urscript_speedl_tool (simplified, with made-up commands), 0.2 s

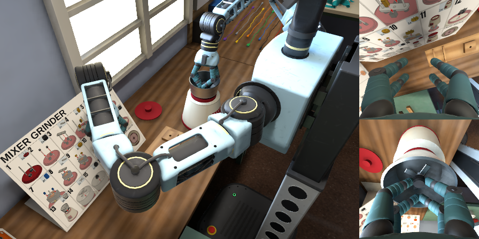R 86 618 807, -11 96 -27, 93 0 -37, 18, tips 18 -17 130, 19 17 131, -19 5 127, -19 -5 127. L -216 614 545, 1 100 0, 76 0 65, 43, tips 19 30 131, 19 -30 131, -19 -29 131, -19 30 131. Base. Camera 815, 0 70 71, 100 0 0

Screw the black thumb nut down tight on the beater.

right: speedl(in_tool([0.004, -0.007, -0.002, 0.20, -0.01, 0.65]), a=5)
right: rq_move(249)
right: set_thumb([0.000, 0.000, 0.000])
right: set_index([0.000, 0.000, 0.000])
right: set_middle([0.000, 0.000, 0.000])
right: set_ring([0.000, 0.000, 0.000])
left: speedl(in_tool([0.000, 0.002, -0.001, 0.00, 0.00, 0.00]), a=5)
left: rq_move(156)
left: set_thumb([0.000, 0.000, 0.000])
left: set_index([0.000, 0.000, 0.000])
left: set_middle([0.000, 0.000, 0.000])
left: set_ring([0.000, 0.000, 0.000])
set_base([0.000, 0.000, 0.00])
